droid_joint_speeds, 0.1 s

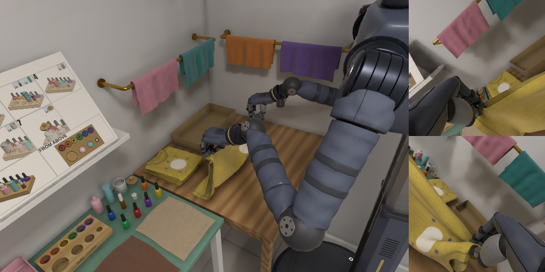R joints -14 14 -9 123 -2 -56 11, 454 -206 192, 27 -5 -96, 96 10 26, 0, tips 16 33 123, 21 47 125, 4 44 124, -13 47 121, -28 49 109. L joints 13 34 -45 122 -9 -64 52, 495 119 238, 34 -5 -94, -93 12 -35, 0, tips 14 -40 123, 22 -50 126, 4 -48 126, -12 -47 122, -27 -49 110. Torso joints 901. Base. Camera 123 816 858, 40 -71 -58, -89 -44 -8

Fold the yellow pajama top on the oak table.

[-0.17, -0.02, 0.00, 0.03, -0.07, 0.13, 0.02, 1.00, 0.000, 0.000, 0.000, 0.000, 0.000, 0.000, 0.000, 0.000, 0.000, 0.000, 0.000, 0.000, 0.000, 0.000, 0.000, -0.08, 0.04, 0.00, 0.03, 0.02, 0.01, 0.03, 1.00, 0.000, 0.000, 0.000, 0.000, 0.000, 0.000, 0.000, 0.000, 0.000, 0.000, 0.000, 0.000, 0.000, 0.000, 0.000, 0.000, 0.000, 0.000, 0.00]
